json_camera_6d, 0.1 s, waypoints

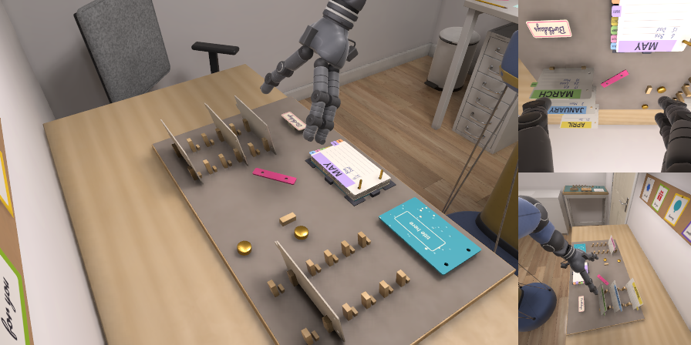R 60 -126 764, -44 80 40, 43 58 -69, 152, tips 0 -100 172, 15 98 173, -15 98 173. Base. Camera 571, -3 -74 -67
{"arm": {"position": [0.060, -0.126, 0.764], "rotation": [0.787, 0.133, 0.602, 0.430, 0.581, -0.691], "gripper": 0.152, "thumb": [0.000, -0.100, 0.172], "index": [0.015, 0.098, 0.173], "middle": [-0.015, 0.098, 0.173]}, "base": [0.000, 0.000, 0.000]}

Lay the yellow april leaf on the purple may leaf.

{"arm": {"position": [-0.019, -0.119, 0.766], "rotation": [0.781, 0.170, 0.601, 0.406, 0.593, -0.695], "gripper": 0.152, "thumb": [0.000, -0.100, 0.172], "index": [0.015, 0.099, 0.173], "middle": [-0.015, 0.098, 0.173]}, "base": [0.000, 0.000, 0.000]}
